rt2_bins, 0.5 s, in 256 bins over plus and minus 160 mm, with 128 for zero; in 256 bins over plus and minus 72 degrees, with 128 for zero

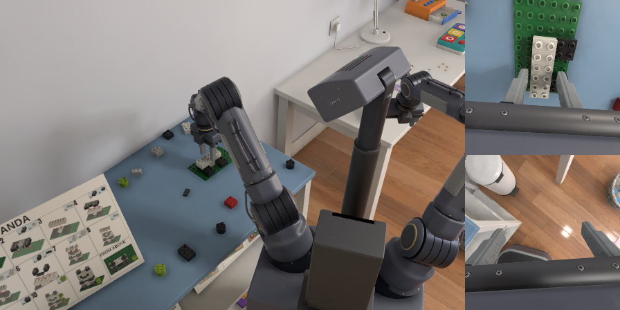R 509 -82 219, 37 13 -92, 33 -95 -1, 110. L 364 517 63, 0 0 -100, -43 -90 0, 40. Base. Camera -766 27 1193, 69 24 -68, 30 -95 -3

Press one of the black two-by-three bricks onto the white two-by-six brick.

0 128 128 128 128 128 128 1 45 114 141 128 128 175 155 128 128 128
